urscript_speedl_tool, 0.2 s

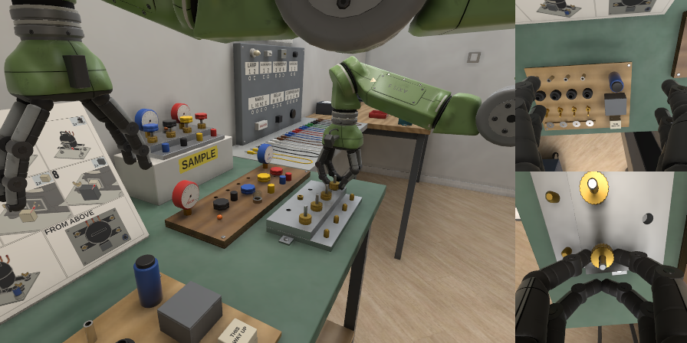R 206 292 709, 0 100 0, -81 0 59, 19, tips 18 -16 147, 18 19 146, -18 6 143, -18 -6 143. L -214 129 340, 0 100 0, 59 0 81, 126, tips 18 74 147, 18 -74 147, -18 -74 147, -18 74 147. Base. Camera 323, 0 35 94, 100 0 0

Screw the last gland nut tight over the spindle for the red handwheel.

speedl(in_tool([0.002, 0.001, 0.004, 0.00, 0.00, 0.00]), a=5) # right
rq_move(230) # right
set_thumb([-0.001, -0.057, 0.018]) # right
set_index([0.005, 0.086, 0.037]) # right
set_middle([0.000, 0.031, 0.012]) # right
set_ring([0.000, -0.034, 0.015]) # right
speedl(in_tool([0.000, 0.000, 0.000, 0.00, 0.00, 0.00]), a=5) # left
rq_move(0) # left
set_thumb([0.000, 0.000, 0.000]) # left
set_index([0.000, 0.000, 0.000]) # left
set_middle([0.000, 0.000, 0.000]) # left
set_ring([0.000, 0.000, 0.000]) # left
set_base([0.000, 0.000, 0.00])
